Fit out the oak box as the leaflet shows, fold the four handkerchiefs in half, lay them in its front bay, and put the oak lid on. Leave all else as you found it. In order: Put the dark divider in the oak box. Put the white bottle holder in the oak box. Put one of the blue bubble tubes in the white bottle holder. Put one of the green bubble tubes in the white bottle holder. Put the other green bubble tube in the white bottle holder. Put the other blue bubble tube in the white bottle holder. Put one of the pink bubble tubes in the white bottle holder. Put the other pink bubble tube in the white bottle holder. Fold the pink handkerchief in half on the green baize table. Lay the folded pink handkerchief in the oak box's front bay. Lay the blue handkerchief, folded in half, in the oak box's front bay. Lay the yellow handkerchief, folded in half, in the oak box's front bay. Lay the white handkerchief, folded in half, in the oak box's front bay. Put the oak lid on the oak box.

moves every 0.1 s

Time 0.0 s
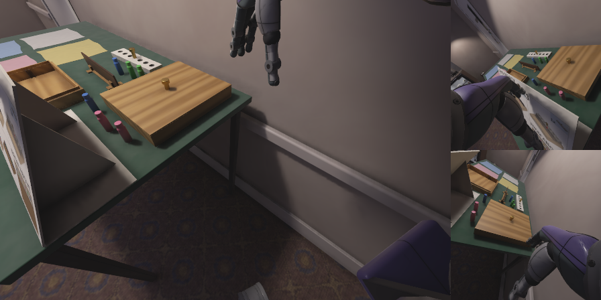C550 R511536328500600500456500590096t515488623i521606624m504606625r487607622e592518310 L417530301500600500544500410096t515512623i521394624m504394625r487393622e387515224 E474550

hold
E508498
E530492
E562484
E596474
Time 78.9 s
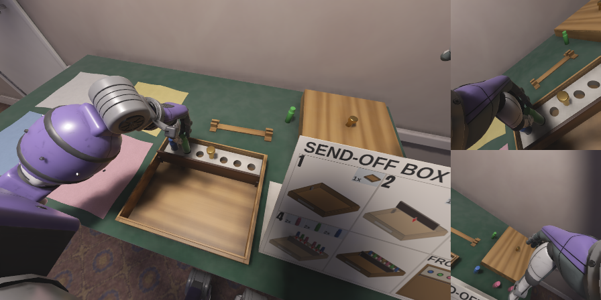C555 R576534301500600500531500595096t515488623i521606624m504606625r487607622e617530240 L469599330499600501469501405010t515468624i524441625m506445625r489457556e401581273 E518555

L501501499504500502500
L501502499504500502500t500491498
L500504499
L500506499
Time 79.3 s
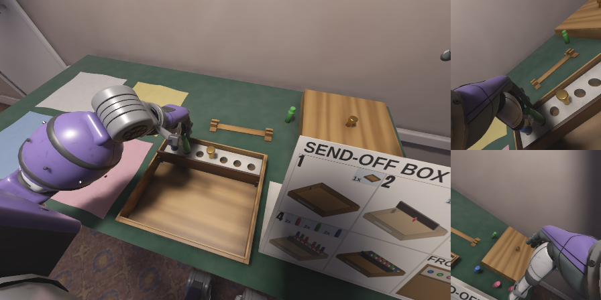C555 R576534301500600500531500595096t515488623i521606624m504606625r487607622e617530240 L469601330497600506469505405010t515468624i524441625m507445625r489457556e400581272 E518555

L500507500
L500508500
L500507500t501490497i499504498m499506497
L500507500
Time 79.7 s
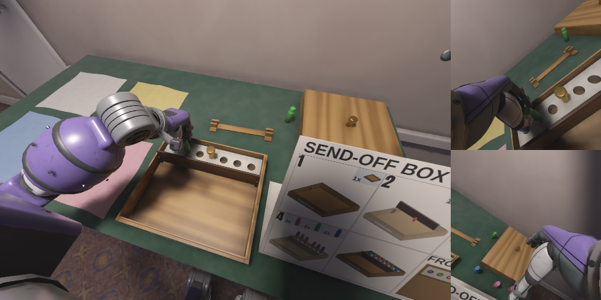C555 R576534301500600500531500595096t515488623i521606624m504606625r487607622e617530240 L469604330497600506469505405009t515468624i524441625m506445625r489457556e400582270 E518555

L500507500
L500506500
L500504500
hold
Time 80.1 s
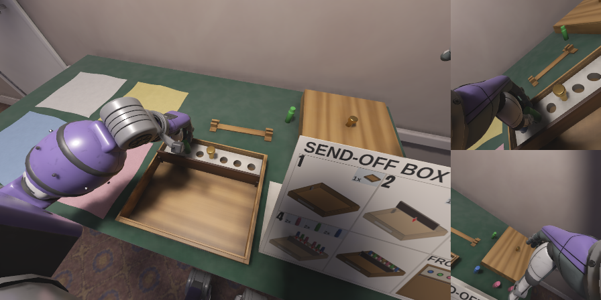C555 R576534301500600500531500595096t515488623i521606624m504606625r487607622e617530240 L469606330497600506469505405009t515467624i524441625m506446625r489457556e400582269 E518555

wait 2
Lt500495499i499503499m500502499
Lt499500500i500501500m500501500
Lt500501500i500499500m500499500
Lt500501500i500498500m500498500
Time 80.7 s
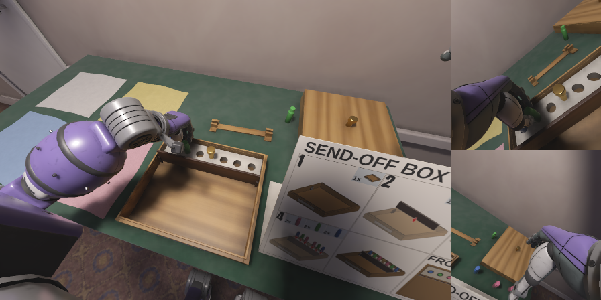C555 R576534301500600500531500595096t515488623i521606624m504606625r487607622e617530240 L469606330497600506469505405011t515469624i525440625m506445625r489457556e400583269 E518555

Lt500502500i500497500m500497500
Lt500503500i500497500m500497500
Lt500508500i500492500m500487500r500502504
Lt500506500r501503506
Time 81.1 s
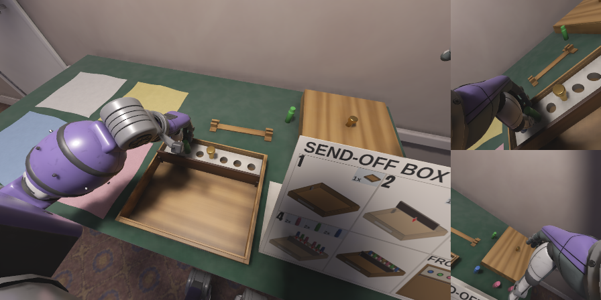C555 R576534301500600500531500595096t515488623i521606624m504606625r487607622e617530240 L469606330497600506469505405020t515472624i525435625m506440625r489457557e400583269 E518555

Li499495500r501503507
Lr500501506
Lr500500504
hold
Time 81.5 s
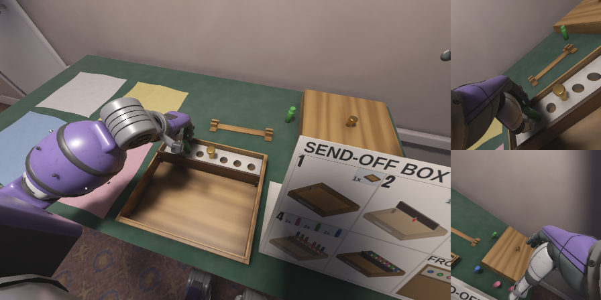C555 R576534301500600500531500595096t515488623i521606624m504606625r487607622e617530240 L469606330497600506469505405031t515476624i524431625m506431625r490460565e400583269 E518555

Lr500500501
Lr500500501
hold
L500496500t500501500i500499500m500499500
L500490500
L500483501e500494511
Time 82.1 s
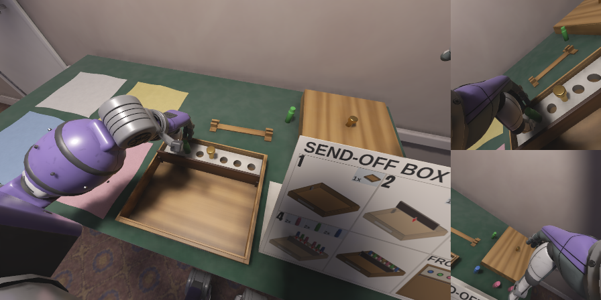C555 R576534301500600500531500595096t515488623i521606624m504606625r487607622e617530240 L469604330497600506469505405032t515477624i524430625m506430625r490460566e400582270 E518555

L501479501e501493514
L505479502
L512482505500501500500
L521489509499502500500
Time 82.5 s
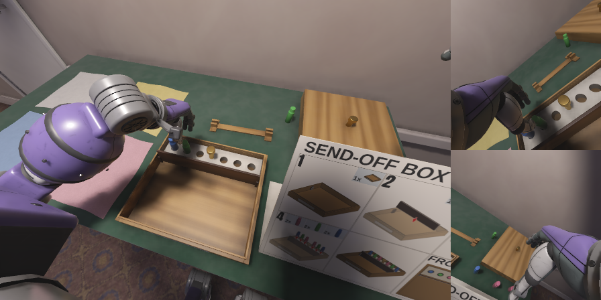C555 R576534301500600500531500595096t515488623i521606624m504606625r487607622e617530240 L471596331497600506468505405033t515477624i524430625m506430625r490460566e403581276 E518555

L530495514499503500500
L538499517499504500500
L543500519499505499500
L544500520499505499500
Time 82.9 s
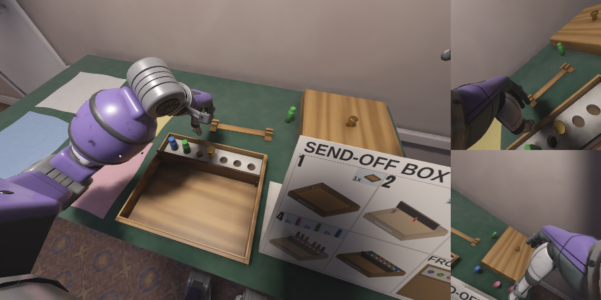C555 R576534301500600500531500595096t515488623i521606624m504606625r487607622e617530240 L486595338497600504463503407033t515477624i524430625m506430625r490460566e418584288 E518555

L545500520500505499500
L545501520500505499500
L545501520500505499500
L544501520499505500500
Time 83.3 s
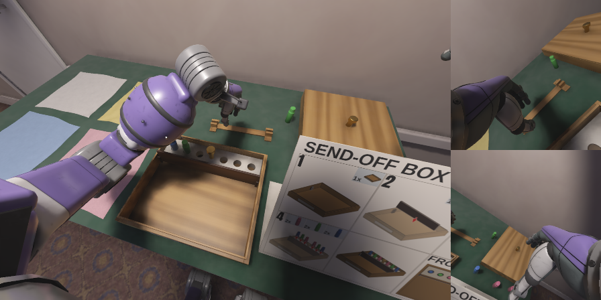C555 R576534301500600500531500595096t515488623i521606624m504606625r487607622e617530240 L505595346498600503456502410033t515477624i524430625m506430625r490460566e435584297 E518555

L544500520499505499500
L545500520500505499500
L545501519500505499500
L544501519500505499500
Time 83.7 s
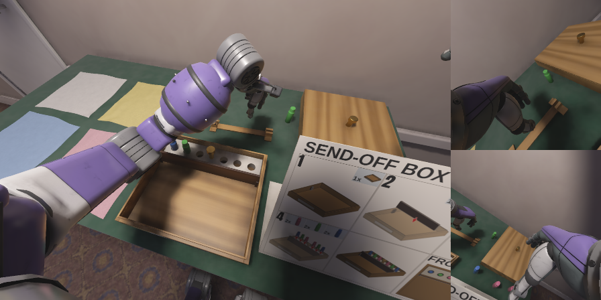C555 R576534301500600500531500595096t515488623i521606624m504606625r487607622e617530240 L524595355498600502450501413033t515477624i524430625m506430625r490460566e452580303 E518555

L544501520499504499500
L543501520499504499500
L544501520500505499500
L542501519500505499500
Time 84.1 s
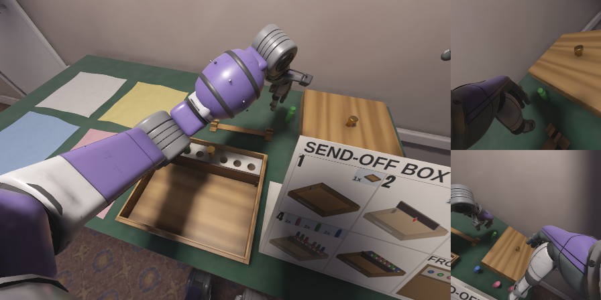C555 R576534301500600500531500595096t515488623i521606624m504606625r487607622e617530240 L543595363499600500444500417033t515477624i524430625m506430625r490460566e469572306 E518555

L540501518500504499500
L534504515500503499500e530475502
L524510511500502499500e519480502
L513516507500501499500e508488501
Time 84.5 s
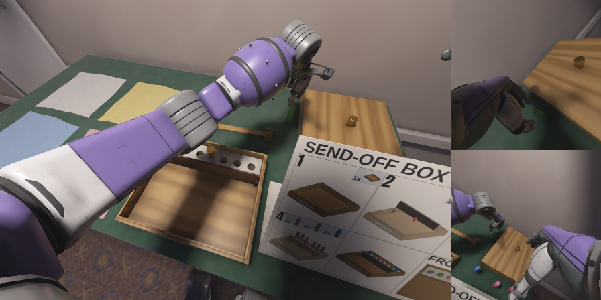C555 R576534301500600500531500595096t515488623i521606624m504606625r487607622e617530240 L557597369499600500440499420033t515477624i524430625m506430625r490460566e482562308 E518555

L505520504e501496501
L501519502e497501500
L499516501500500499500e496503500
L500513500e497502500
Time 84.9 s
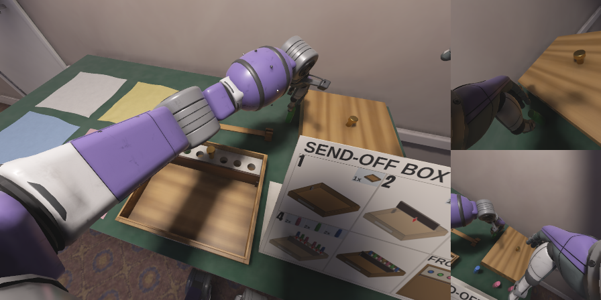C555 R576534301500600500531500595096t515488623i521606624m504606625r487607622e617530240 L559604370500600500439500420033t515477624i524430625m506430625r490460566e483561308 E518555

L499512500e498502500
L500508500e498501500
L500504500e499500500
hold
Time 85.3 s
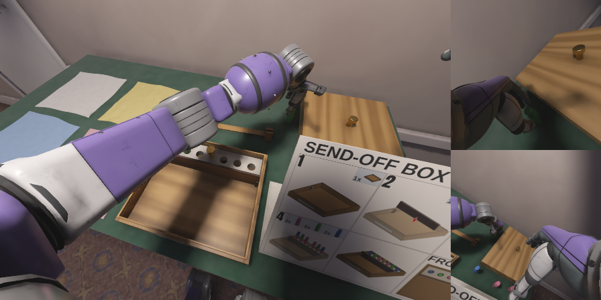C555 R576534301500600500531500595096t515488623i521606624m504606625r487607622e617530240 L559608370500600500439500420033t515477624i524430625m506430625r490460566e482561308 E518555

hold
hold
Lt500495500i500504500m500504500
hold
Li500504500m500504500
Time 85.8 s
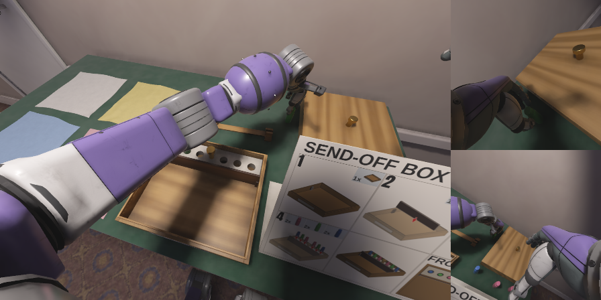C555 R576534301500600500531500595096t515488623i521606624m504606625r487607622e617530240 L559608370500600500439500420025t515473624i524433625m506433625r490460566e482561308 E518555

Lt500496500i500504500m500504500
Lt500496500i500504500m500504500
Li500504500m500504500
Lt500496500i500504500m500504500
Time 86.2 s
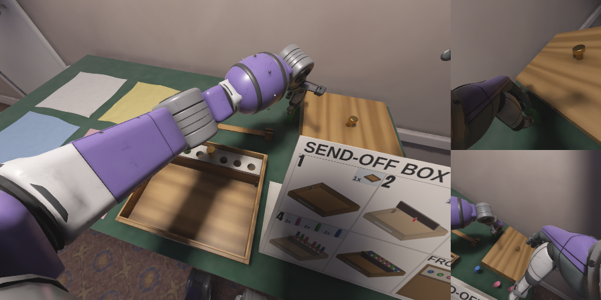C555 R576534301500600500531500595096t515488623i521606624m504606625r487607622e617530240 L559608370500600500439500420017t515469624i524438625m506438625r490460566e482561308 E518555

Lt500496500i500504500m500504500
Lt500496500i500504500m500504500
Lt500501500i500499500m500505500
Li500499500m500505500
